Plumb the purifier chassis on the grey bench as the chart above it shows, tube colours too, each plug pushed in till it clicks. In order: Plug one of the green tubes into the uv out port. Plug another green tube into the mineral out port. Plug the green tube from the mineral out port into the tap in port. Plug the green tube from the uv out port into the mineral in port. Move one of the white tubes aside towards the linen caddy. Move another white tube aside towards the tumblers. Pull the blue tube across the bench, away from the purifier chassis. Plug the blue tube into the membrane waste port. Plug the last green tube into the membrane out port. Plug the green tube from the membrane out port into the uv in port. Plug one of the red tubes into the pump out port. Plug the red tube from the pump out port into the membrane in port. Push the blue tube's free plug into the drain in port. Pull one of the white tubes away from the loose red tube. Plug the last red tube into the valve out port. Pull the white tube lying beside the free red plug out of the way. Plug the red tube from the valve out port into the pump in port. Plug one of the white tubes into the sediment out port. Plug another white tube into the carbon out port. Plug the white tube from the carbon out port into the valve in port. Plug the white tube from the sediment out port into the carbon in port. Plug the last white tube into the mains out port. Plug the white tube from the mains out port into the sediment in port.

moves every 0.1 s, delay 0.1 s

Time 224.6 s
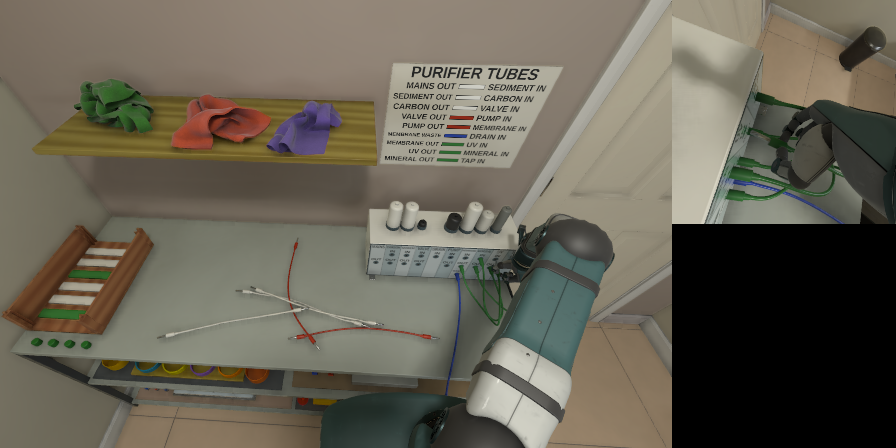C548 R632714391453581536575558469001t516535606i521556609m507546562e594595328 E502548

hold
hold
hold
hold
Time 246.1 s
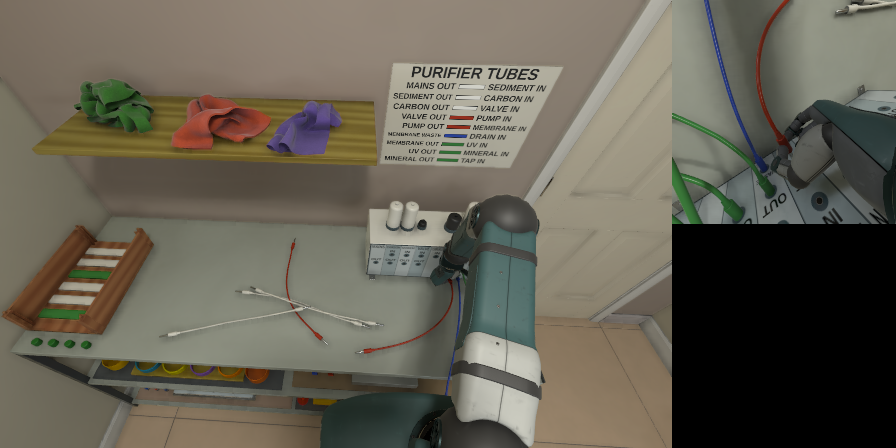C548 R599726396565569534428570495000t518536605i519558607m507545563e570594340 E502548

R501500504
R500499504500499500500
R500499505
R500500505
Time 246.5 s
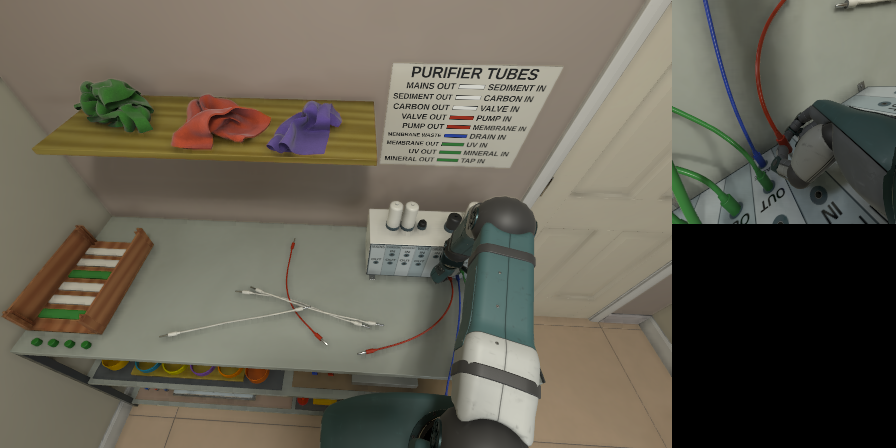C548 R600726398564569534429570495000t518536605i519558607m507545563e570595341 E502548

R500500504
R500500503
hold
hold
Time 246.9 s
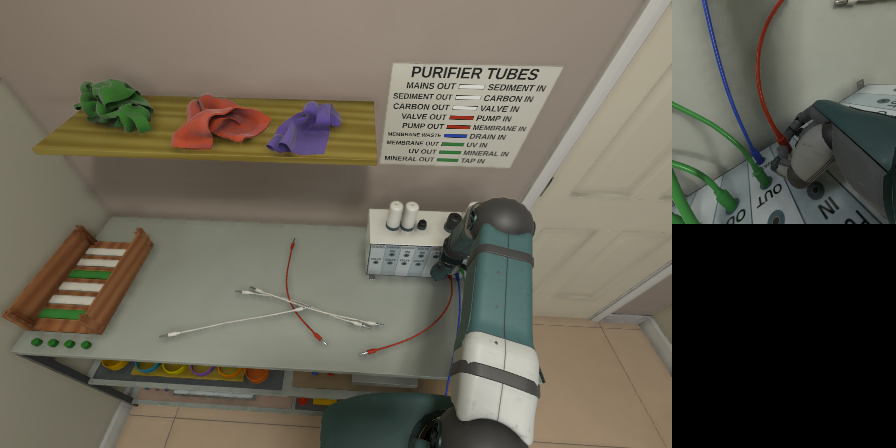C548 R600726400564569534429570494000t518536605i519558607m507545563e570596341 E502548

hold
hold
hold
hold
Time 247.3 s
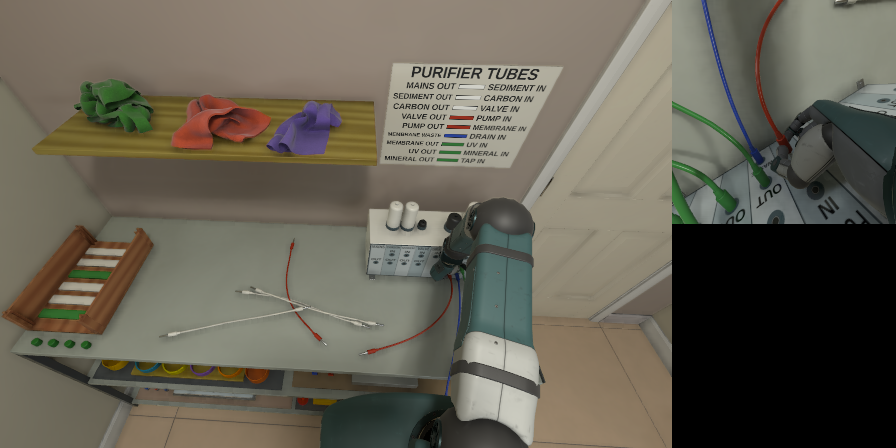C548 R600726400564569534429570495000t518536605i519558607m507545563e570596341 E502548

hold
hold
R499499507498503501500
R499499514497505503500t502513494i503485490
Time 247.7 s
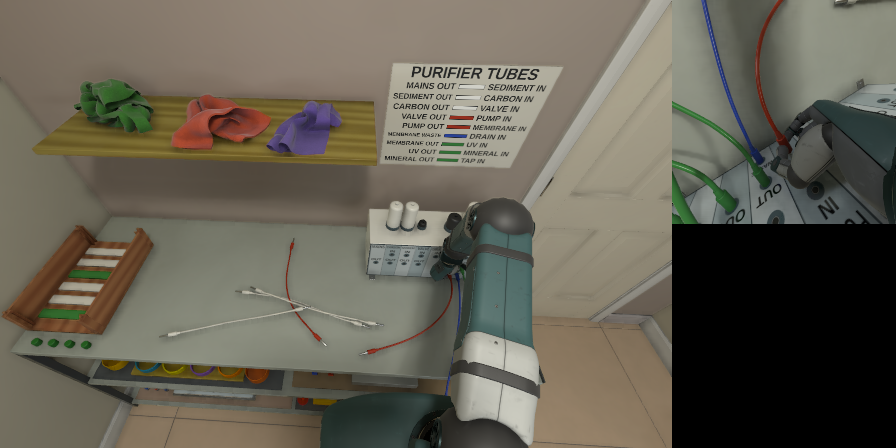C548 R600726400564569534429570495000t518536605i519558607m507545563e570596341 E502548

R500500511498504502500t501505498i501494497
R500499504t499499500i500501500
Rt499496501i500503500
Rt500495501i500504500
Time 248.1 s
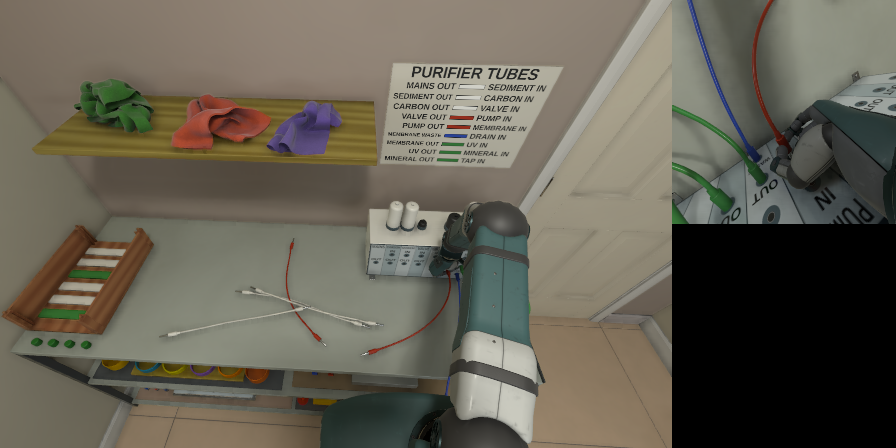C548 R600726403564571529427568496001t518535605i519559607m507545563e569598342 E502548

R499500500t500496501
R497499499t500498499i500502500
R497499495504498498500t500499499i500502500m500499503
R498500490509497496500t500499500i499502500m500499506
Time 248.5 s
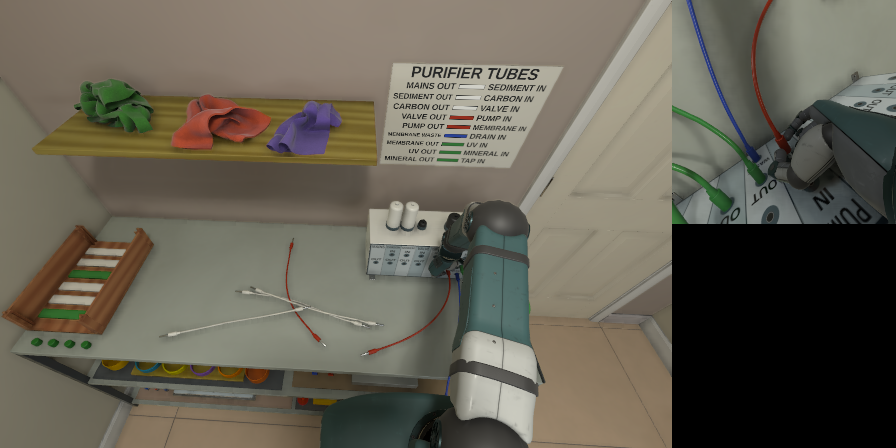C548 R599726403564571529427568496008t518531606i519563607m507545563e569598342 E502548

R499500487511497495500
R500500487510497495500m499500509
R501500492507498497500t500502500i500498500m499500506
R502501497t500500501i500500501m500500505
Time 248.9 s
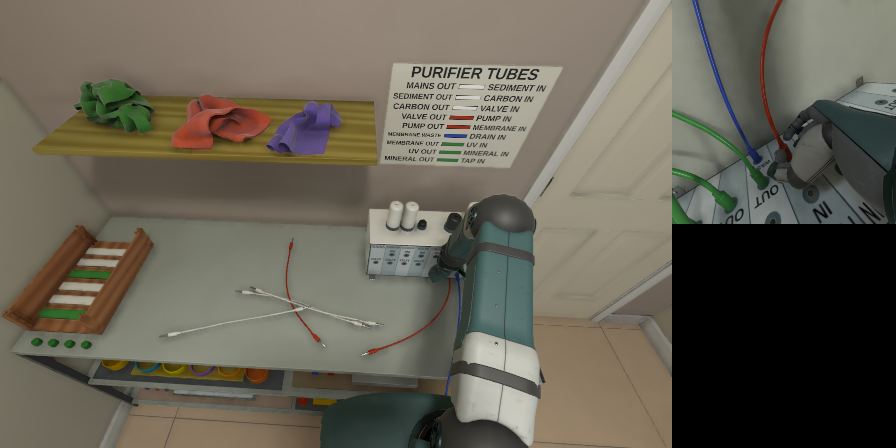C548 R599725399567562541431572503009t518530606i518565607m507543570e569593341 E502548

Rt500503499i500498499m500500501
Rt500499500i499500500m500500501
Rt500500501i500499500
Rt500503501i501496501
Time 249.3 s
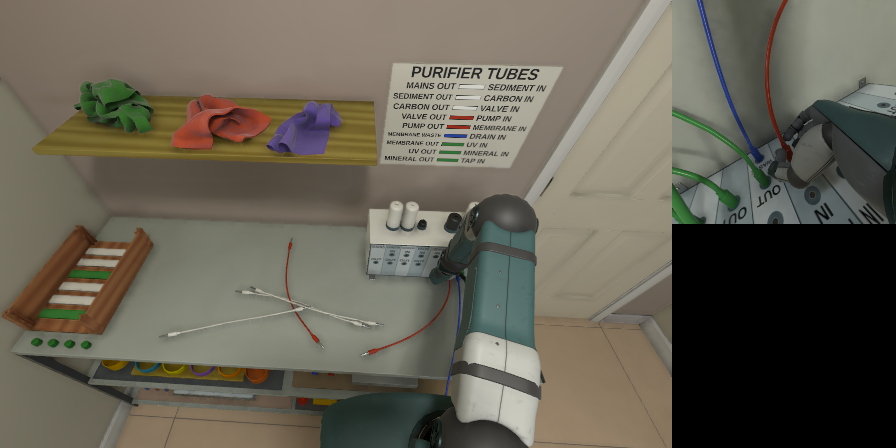C548 R599726398567560543432573504007t518531606i518564607m506543574e569593340 E502548

hold
Rt500504500i501495500
Rt500503500i500495500
Ri500495500
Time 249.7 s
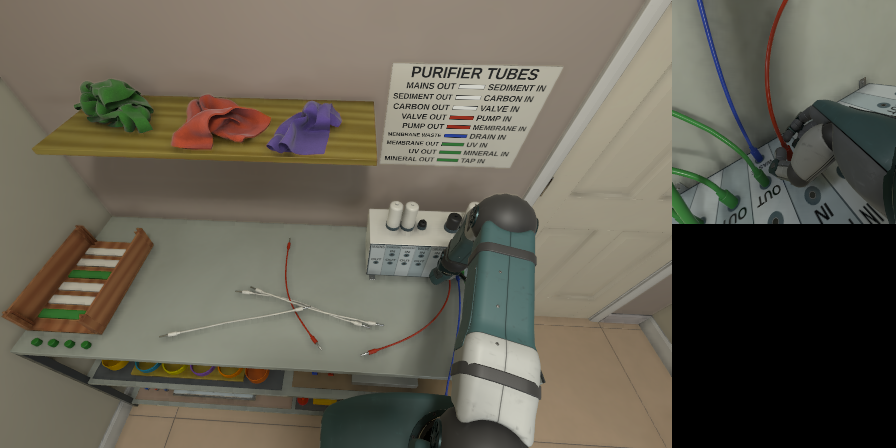C548 R599726398567560543432573504003t518534607i519560608m506543574e570593340 E502548

Rt500497500i500495500
Rt500502497i501496497m500500499
Rt501511493i502489492m500500497
Rt502517491i503486490
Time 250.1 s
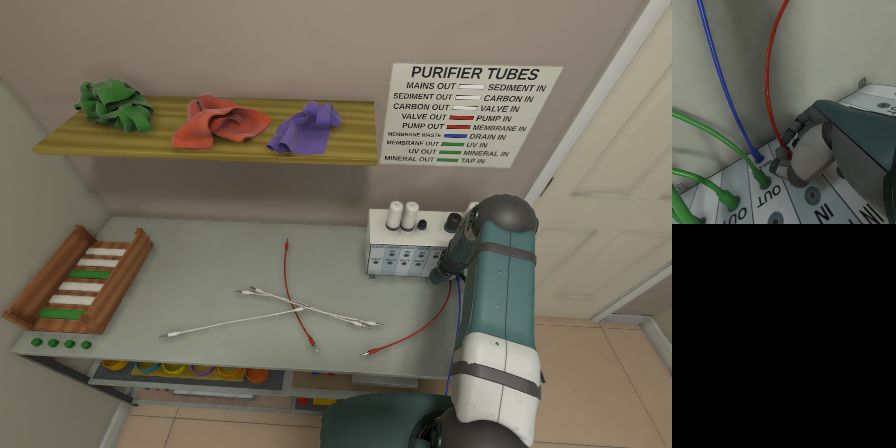C548 R599726398567560543432573504000t518534606i519555608m506543574e570593340 E502548

Rm500500497
Rt502516491i500485490m500500497
R500501499t502517490i502483489m500500497
R501501500t502518490m500500497
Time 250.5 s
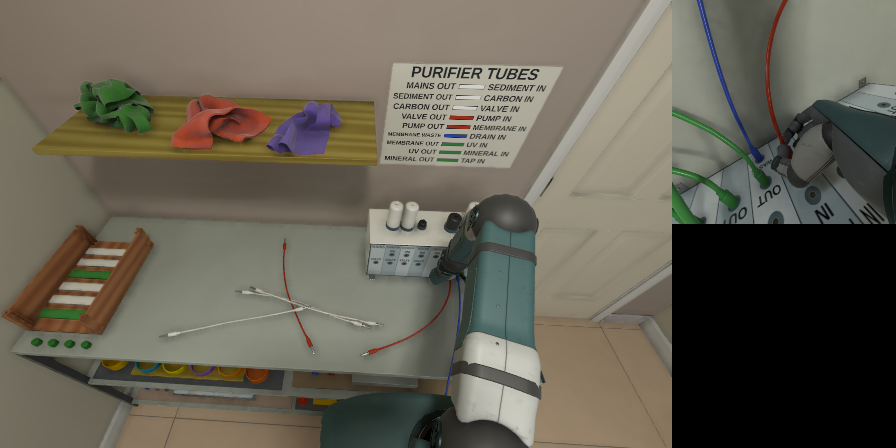C548 R599726398567560543432573504000t518538605i520554606m506543570e570593340 E502548

Rt503518489i504482488m500500497
Rt503519488m500500497
R500499503i504481487m500500497
R501499505t503520488m500500497
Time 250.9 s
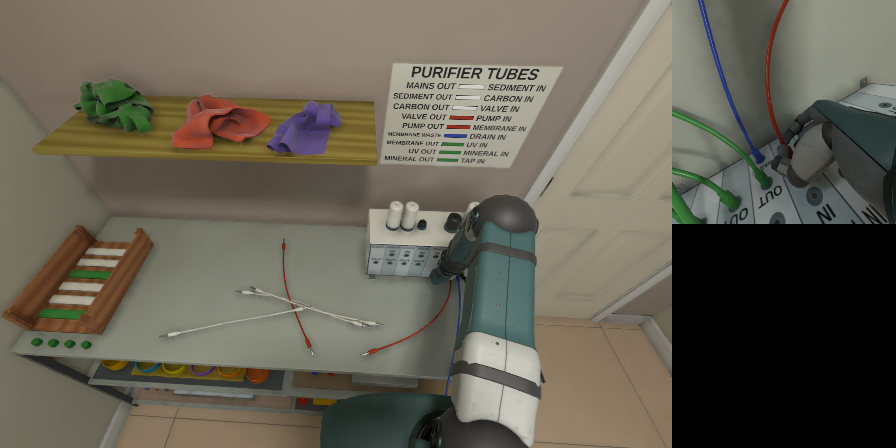C548 R599726398567560543432573504000t518538605i519554607m506543567e570593340 E502548

R501499508t503520487i505481486m500501498
R501499510m500501498
R501498511
R502498512
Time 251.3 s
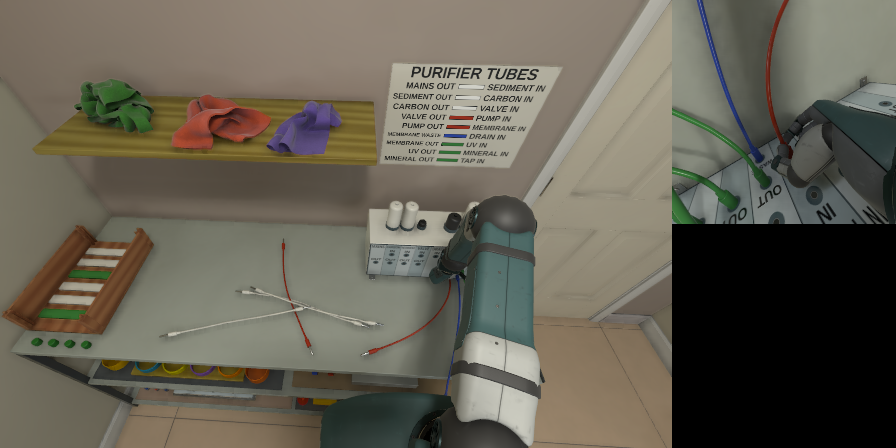C548 R599726399567561542432573504000t518538604i519554606m506544563e570594341 E502548

R502499512
R502498511
R502498510
R502498510
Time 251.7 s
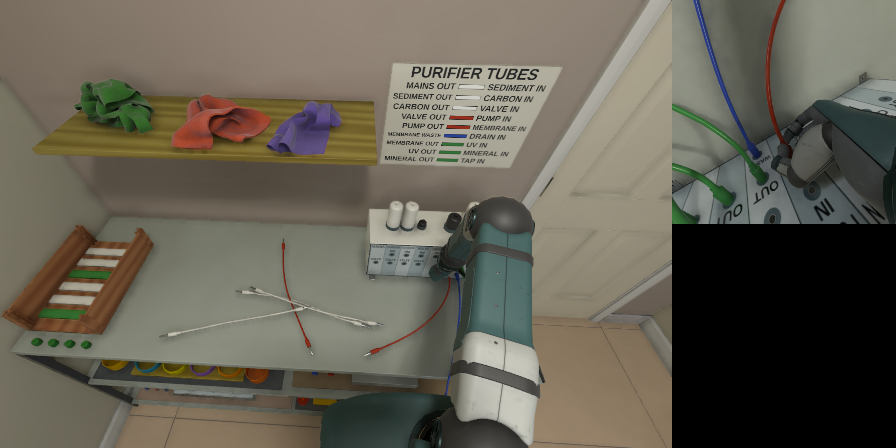C548 R600726402567561543432573504000t518538604i519554606m506544563e569595341 E502548

hold
hold
R502498505t502518490i504483490m500500501
R502498501t501508497i502494496m500501504
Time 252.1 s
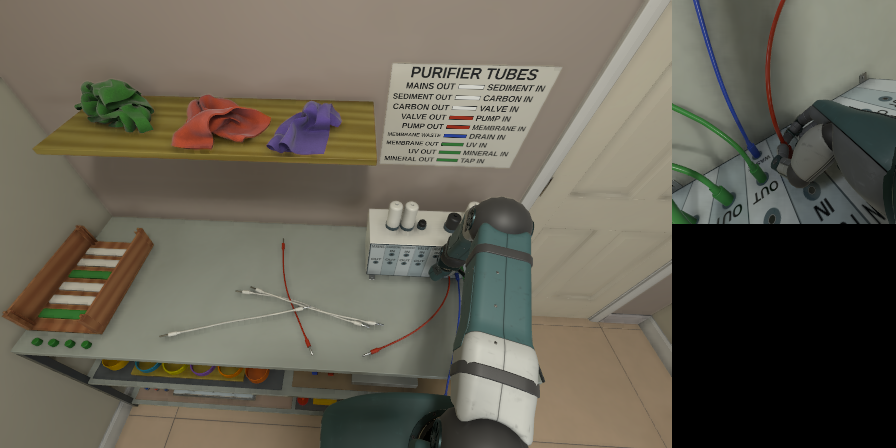C548 R599726402567561543431573504000t518538604i519554606m506544563e569595342 E502548

R502498501t500496501i499506500m500499510
R501497501t499491503i498511501m500500508
R494492496t499489503i497511501m500500506
R486485489500500501500t499493501i497509501m500500503
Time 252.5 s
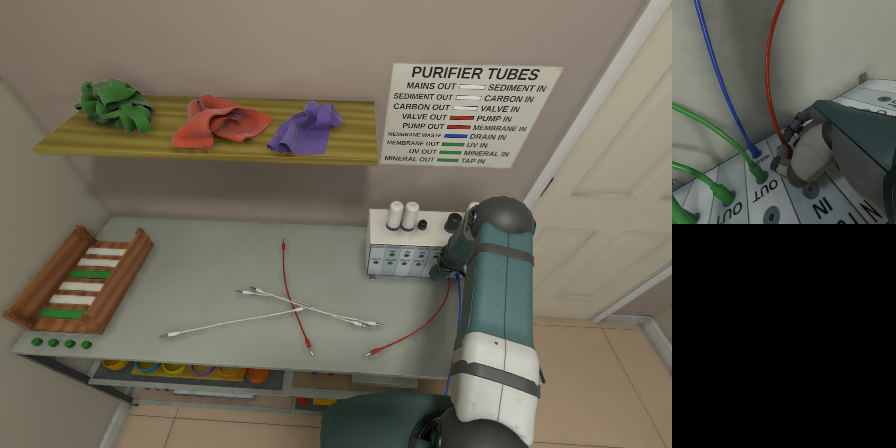C548 R600725401567560543432573504001t518535605i519559607m506544571e569594341 E502548

R476482480502507504500t500498500i499503501
R470485472505515507500i500499500
R467496467507521510500m500500501
R465506465508524512500
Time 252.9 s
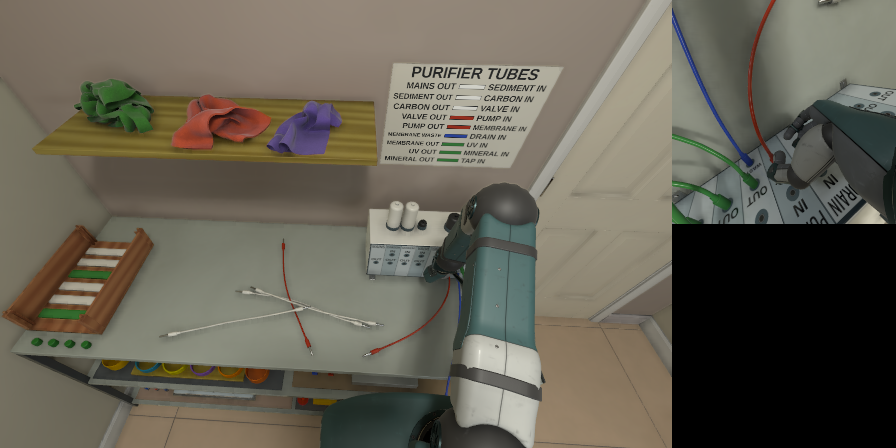C548 R591719394568562538429569514012t517528607i517567608m506544574e565584339 E502548

R465511464508525513500
R465512464508524514500
R464513463508524514500
R464513463507524515500
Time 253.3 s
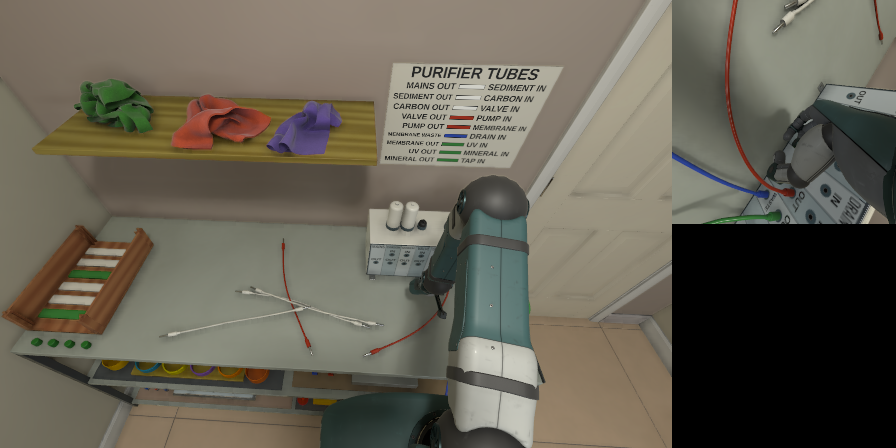C548 R577723378567571523429552547011t518529607i517565608m506544574e560582339 E502548

R464513463507523516500
R464513463507522517500
R464513463507522517500
R464513463506521518500
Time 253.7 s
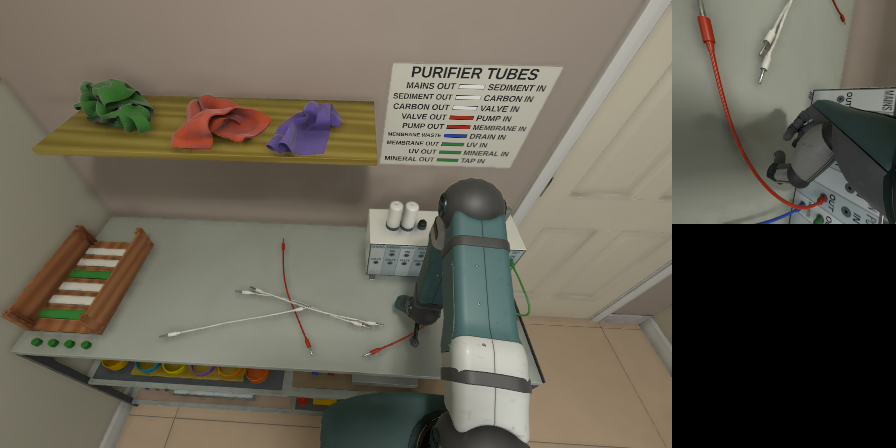C548 R561729362554583510439530574011t518529607i517565608m506544574e553586342 E502548

R464513463506520519500
R464513463506519519500
R467512466505517518500
R471511470503514517500
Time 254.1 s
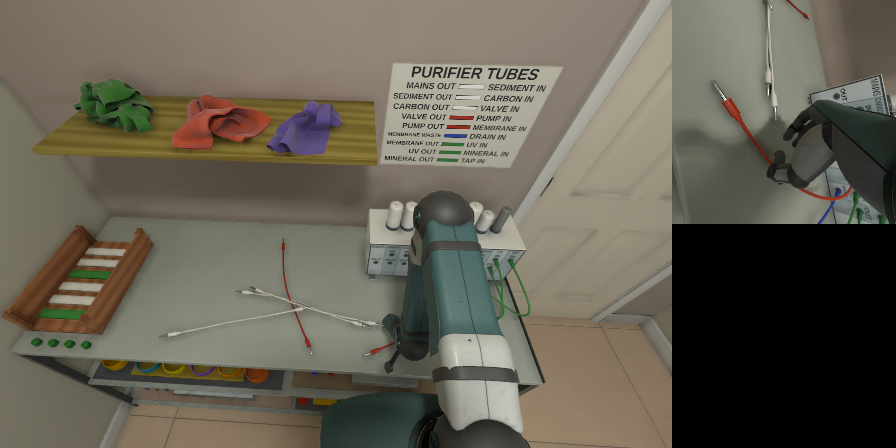C548 R546735346533594505459509591011t518529607i517565608m506544574e544597346 E502548

R478508477502510513500
R485506485502506509500
R491503492501503505500
R496502496
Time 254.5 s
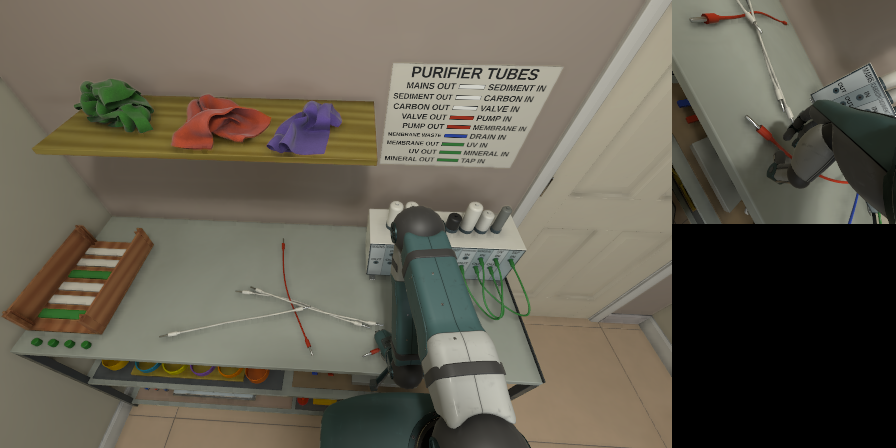C548 R536738336515599505473499596011t518529607i517565608m506544574e537607347 E502548

hold
hold
hold
R495504505500497499500
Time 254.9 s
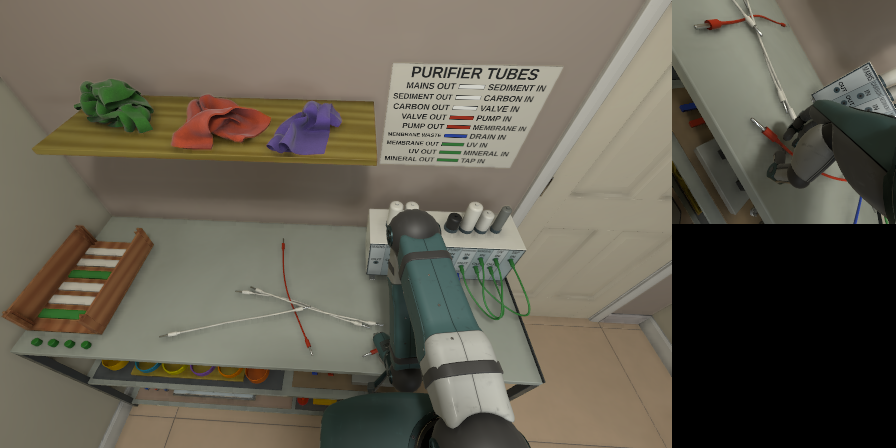C548 R535739335513599505474498596011t518529607i517565608m506544574e536609347 E502548

R491509510501495498500
R491513511501494498500
R493513509501495498500
R496512505
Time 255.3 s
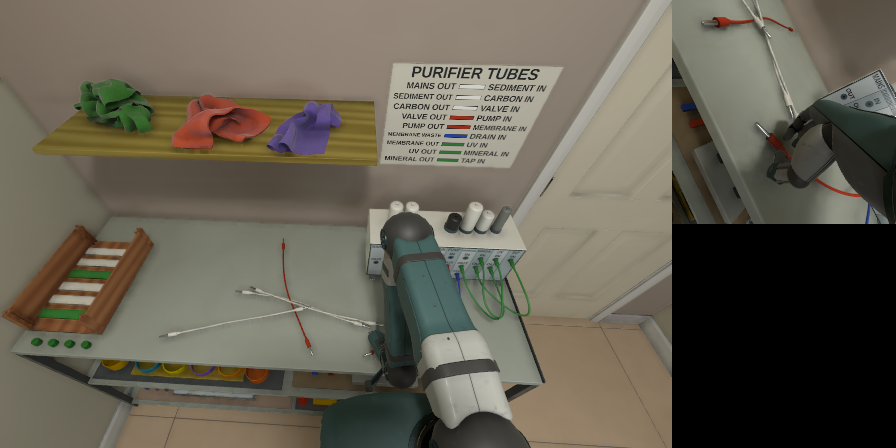C548 R532743339515599507467498594011t518529607i517565608m506544574e533611347 E502548

R498510502t500504499i501495500
hold
R500501500t500504500
Rt500500499i500499499
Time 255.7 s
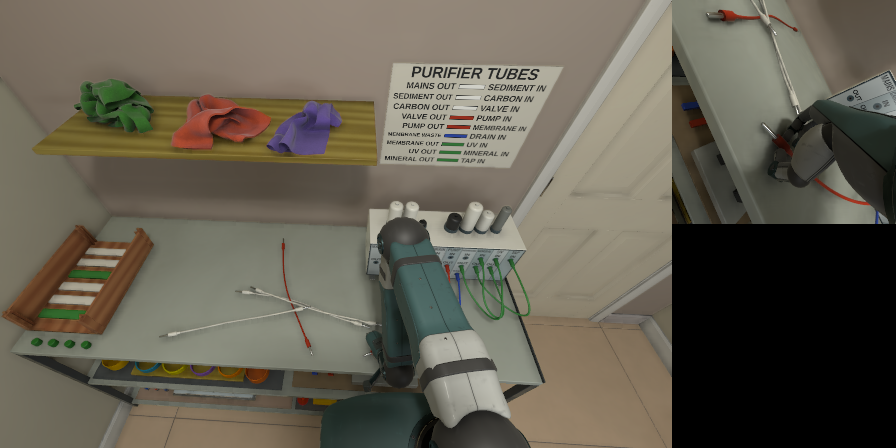C548 R531746340515598508466498594006t518532606i518561608m506544574e532614347 E502548

Rt501504498i501495498m500500498
Rt500499500i500499500m499500500
R500500501499502501500t500503499i500495499m500500498
R501500506498512508500m500500497
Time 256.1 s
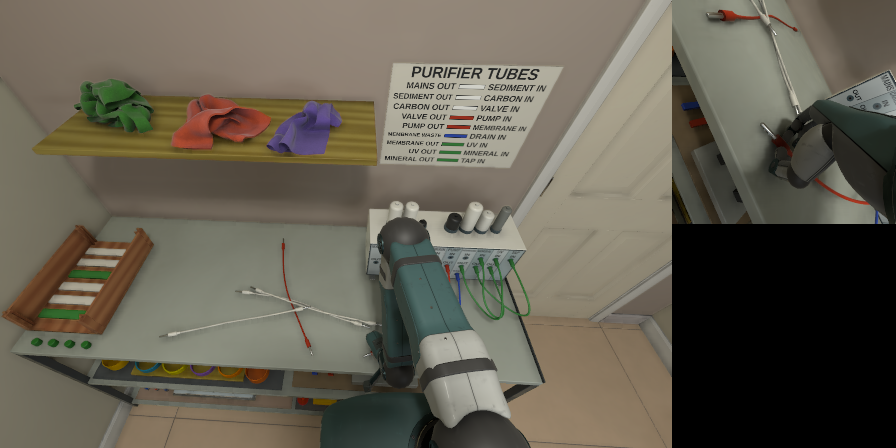C548 R531746339515599508466498594003t518533606i519559607m506544573e532614347 E502548

R502501512497523515500t500504499
R503501516497528519500t500502499m500500497
R503501516499529520500t500501500i500498500m500500497
R503501516501529520500m500500497
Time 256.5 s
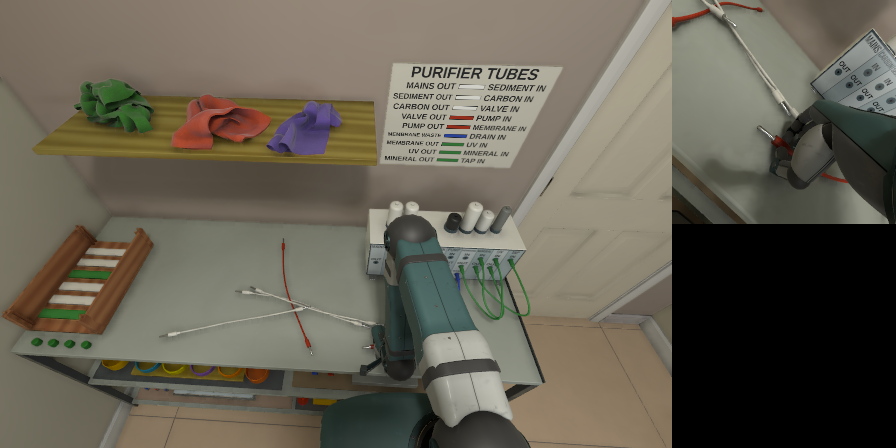C548 R531746344495600502498498600002t518534605i518558607m506544570e535613347 E502548

R503501515503527520500t500500501i500499500
R503501516506525520500t500499500i500499499m500500501
R503501515507522518500i500501499m500500502
R503501509504514512500t500498499i500502499
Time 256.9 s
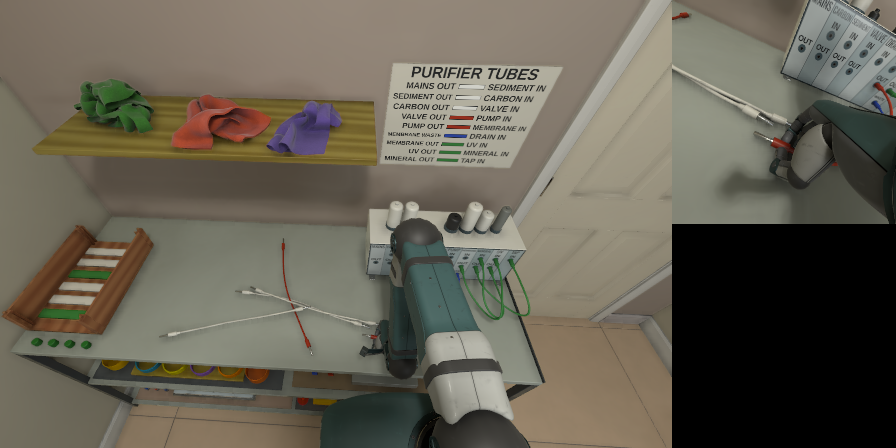C548 R531746351469594514536498593002t518533606i518558608m506544568e538615347 E502548

R502501503t500503499i500497499m500500505
R501502500t501512495i502488494m500500502
R500503500t502520490i504481489m500500499
Rt503522487i505481487m500500497
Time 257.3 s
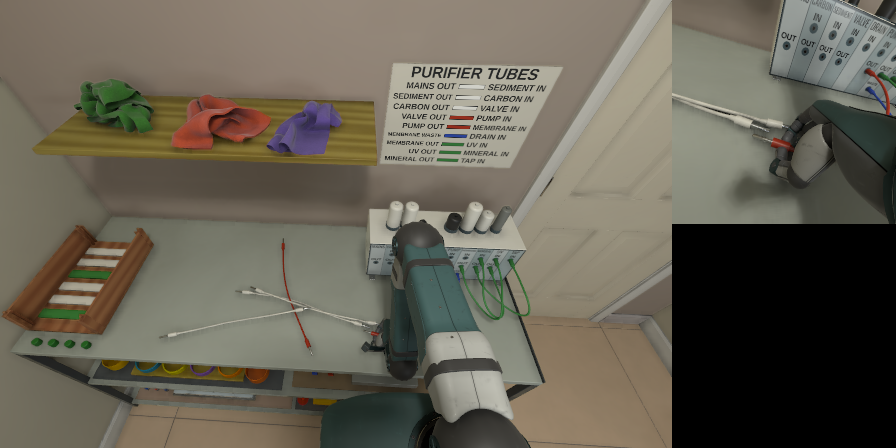C548 R531747353464591519544498590001t518534605i519557606m506544572e540618347 E502548

Ri504481488m500500497
Rm500500497
Rm500500497
Rm500500497
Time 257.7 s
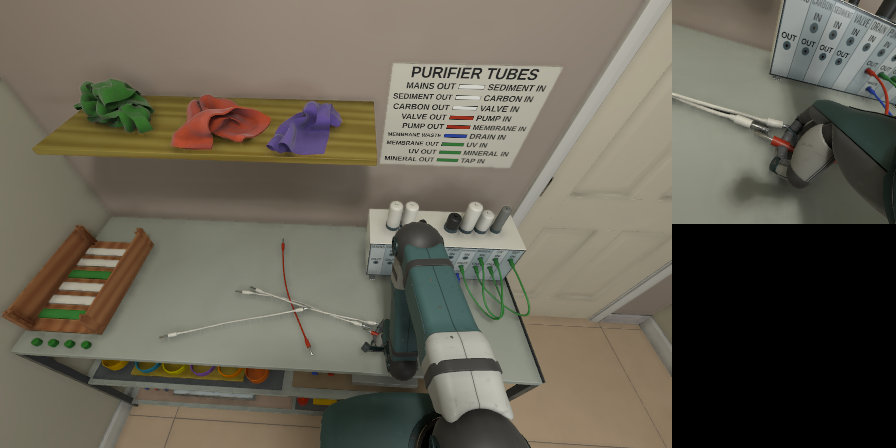C548 R531747353464591519544499590000t519535605i519557607m506544568e539618348 E502548

hold
R500500501m500500497
R501490501500500500500
R504478502499502501500
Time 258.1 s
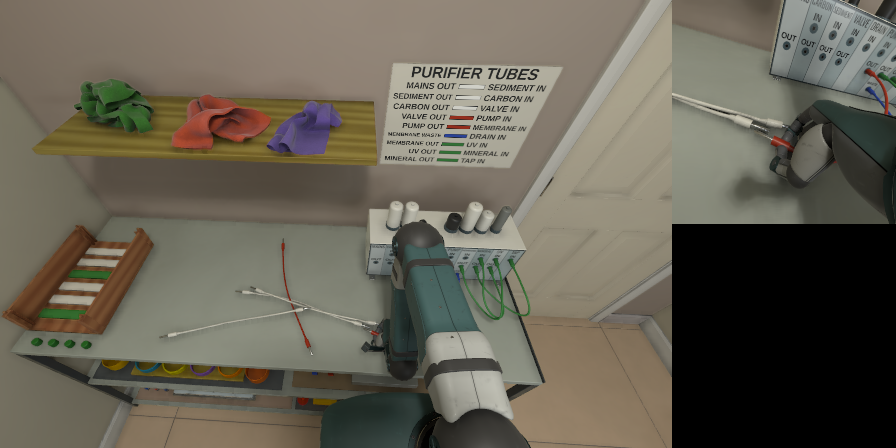C548 R531746353464591519544499590000t519536606i519557607m506544564e540618347 E502548

R516470507496509504500m500501499
R530468512493516506500
R540470517490521509500
R543473519489524510500
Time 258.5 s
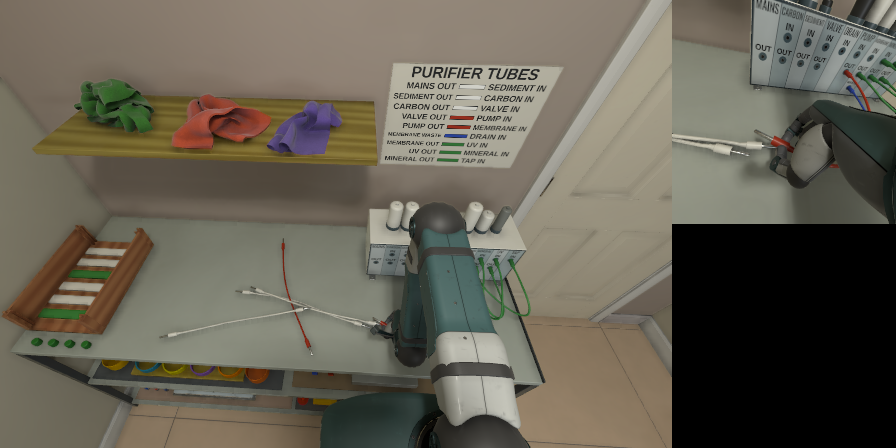C548 R540734357461590519558508581000t519536606i519557607m506545563e546604347 E502548

R545475519490524510500
R546476519490524509500
R548477520490524510500
R549478521490524510500
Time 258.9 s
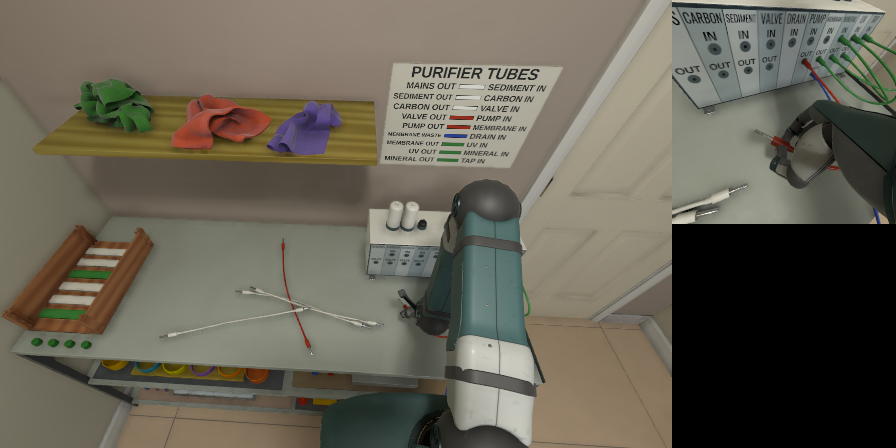C548 R557724365455587521579528554000t519536606i519557607m506545563e559585341 E502548

R549479520490523509500
R549479520490523509500
R549479520490523509500
R549479520490523509500
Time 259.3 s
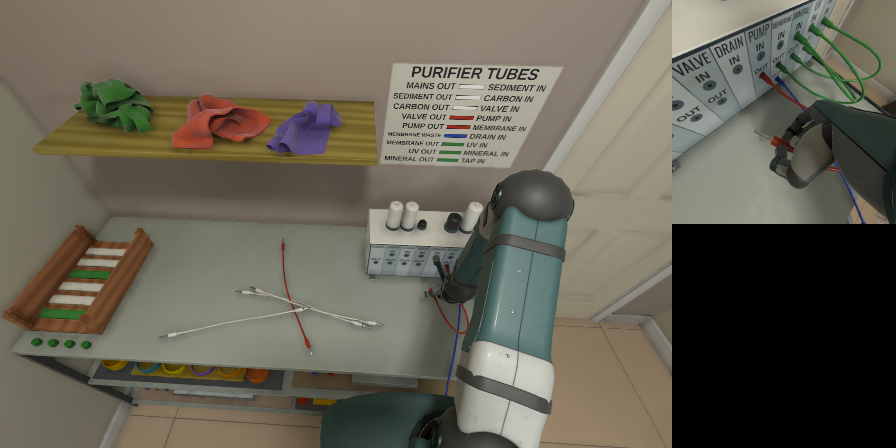C548 R577715374450583525587546520000t519536606i519557607m506545563e569574333 E502548

R549481520490522509500
R548485520490521508500
R540500519492517507500
R531515518494512505500
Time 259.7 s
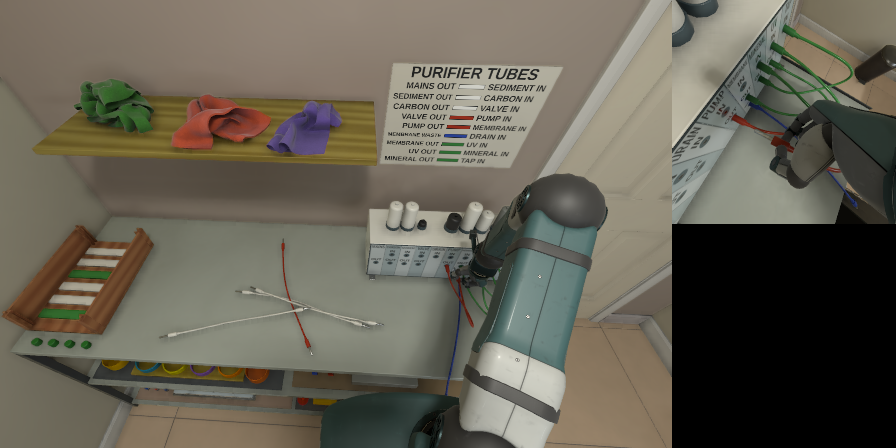C548 R596707383449581530581557486000t519536606i519557607m506545563e577573328 E502548

R521517517497506502500
R514510516
R507504510
R502502504t502522486i505479486
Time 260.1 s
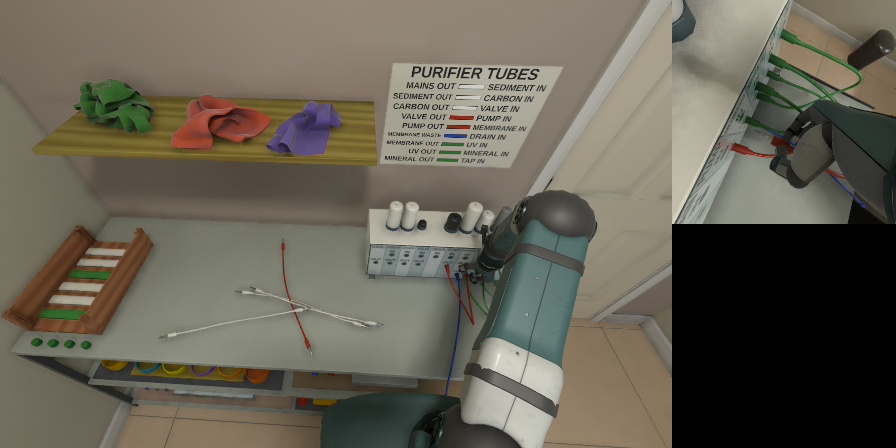C548 R604713390449580530578558477000t519536606i519557607m506545563e581583331 E502548

hold
R500500501
hold
hold
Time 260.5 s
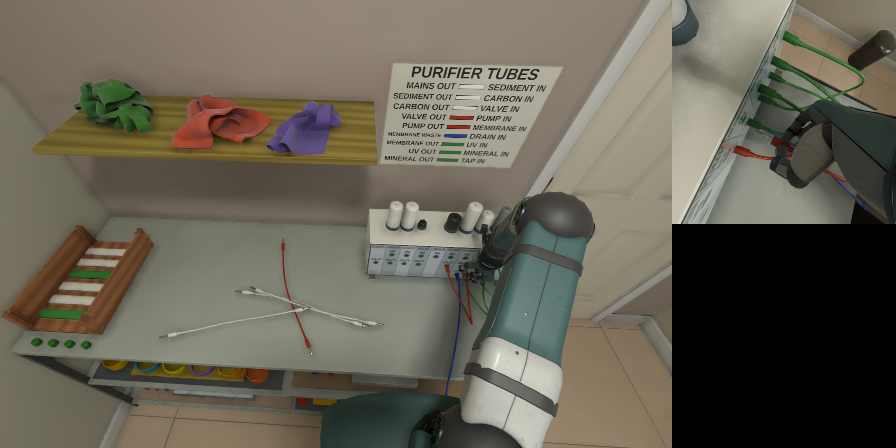C548 R605713391449580531578558477000t519536606i518557608m506545563e582584332 E502548

R503498503
R505497507500501500500
R506496508
R506496508
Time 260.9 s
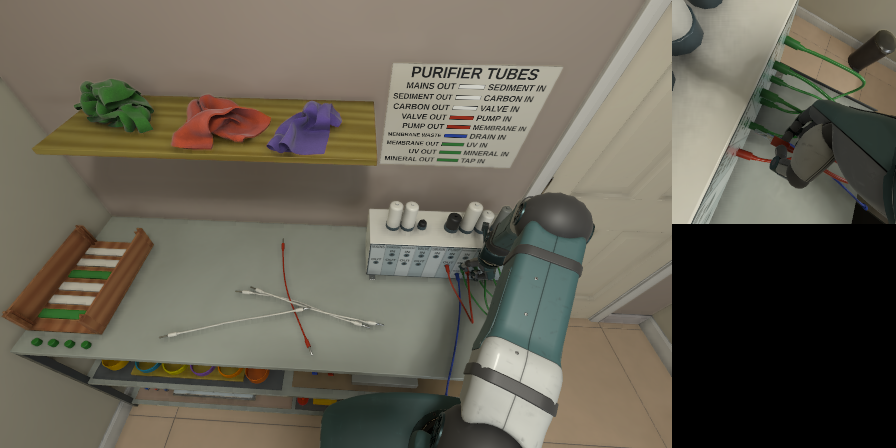C548 R606712393449580531578558477000t519536606i518557608m506545563e582584332 E502548

R504498505
hold
R500500501
R500500502
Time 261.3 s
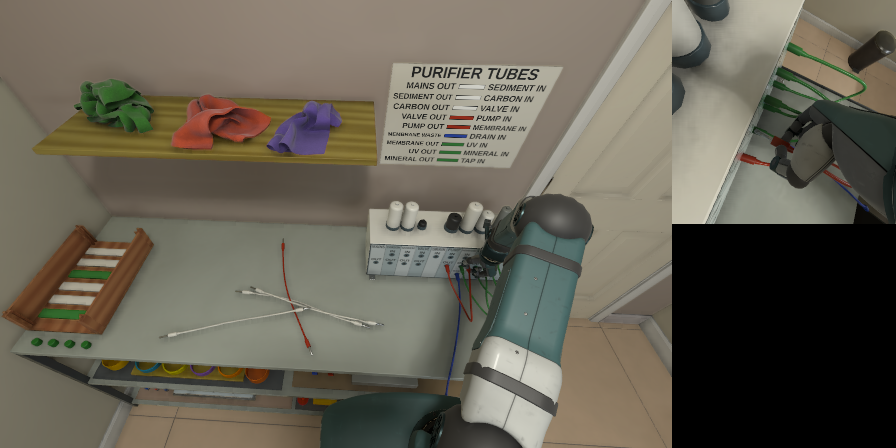C548 R607712394449580531578558477000t519536606i518557608m506545563e582585332 E502548

R500500504500499500500
R501500505
R501501506
R501501505
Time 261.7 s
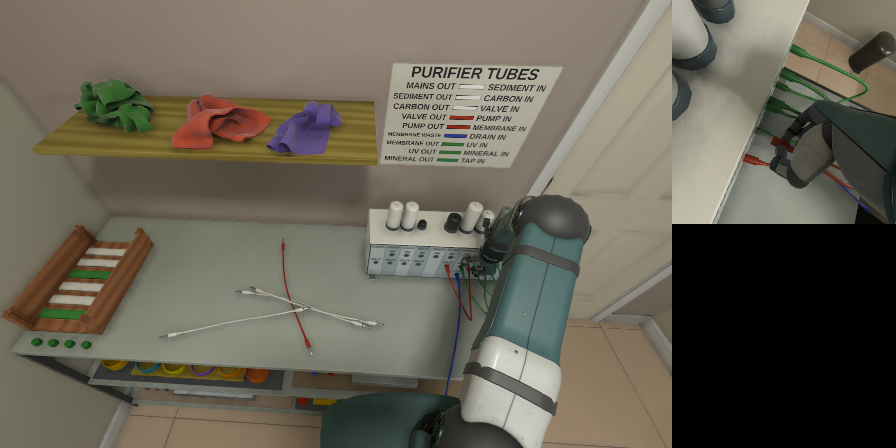C548 R607712396449580531578558477000t519536606i518557608m506545563e582586332 E502548

R501501504
hold
hold
hold
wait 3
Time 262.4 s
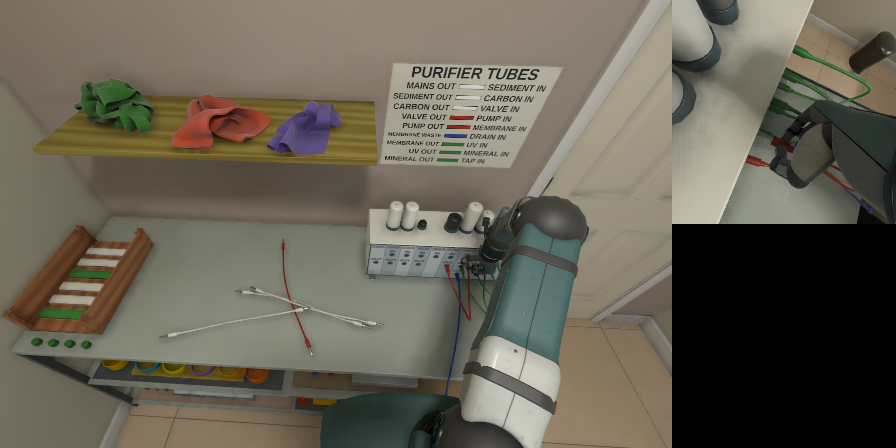C548 R608712397449580531578558477000t519536606i518557608m506545563e582587333 E502548

R502502501505496496500
R503504503510494493500
R503503506508498495500
R503503511504504499500
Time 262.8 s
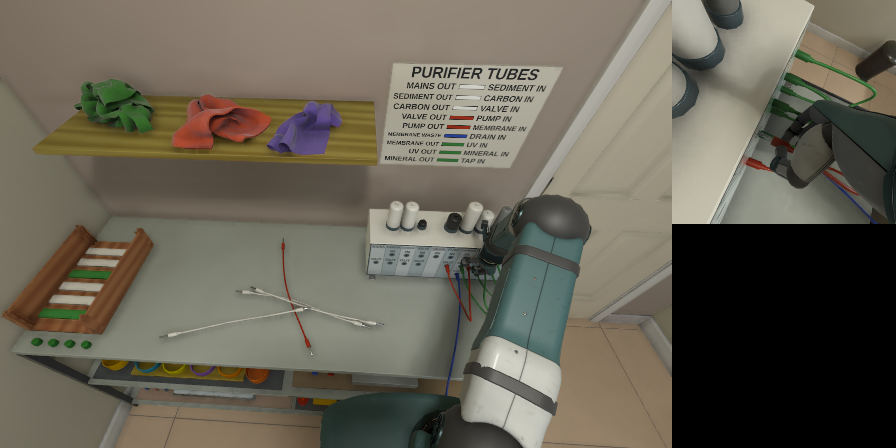C548 R608713397452580536582556485000t519536606i518557608m506545563e582586333 E502548

R503502514499507503500
R503501514496508505500
R502501512496506504500
hold
